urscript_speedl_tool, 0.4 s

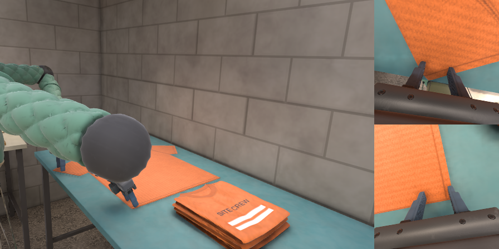R -186 525 939, 32 91 28, 66 0 -75, 47. L -590 525 1229, 0 100 0, 66 -1 -75, 47. Base. Camera 1343, 1 22 98, 100 -6 0

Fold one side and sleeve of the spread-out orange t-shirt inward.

speedl(in_tool([0.000, -0.001, 0.008, 0.00, 0.00, 0.00]), a=5) # right
rq_move(148) # right
speedl(in_tool([0.001, -0.002, 0.010, 0.00, 0.00, 0.00]), a=5) # left
rq_move(148) # left
set_base([0.000, 0.000, 0.000])
